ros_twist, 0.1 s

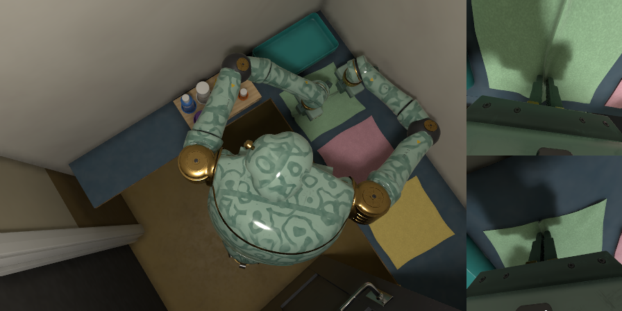R 524 -188 15, 0 0 -100, -73 -68 -1, 3. L 407 -63 15, 0 0 -100, -73 -68 -1, 9. Base. Camera -47 118 1472, 15 3 -99, 22 -97 1

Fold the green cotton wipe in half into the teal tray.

right_twist: {linear: {x: -0.009, y: -0.001, z: -0.002}, angular: {x: 0.00, y: 0.00, z: 0.00}}
right_gripper: {position: 0.002}
left_twist: {linear: {x: 0.000, y: 0.000, z: 0.000}, angular: {x: 0.00, y: 0.00, z: 0.00}}
left_gripper: {position: 0.000}
cmd_vel: {linear: {x: 0.000, y: 0.000}, angular: {z: 0.00}}
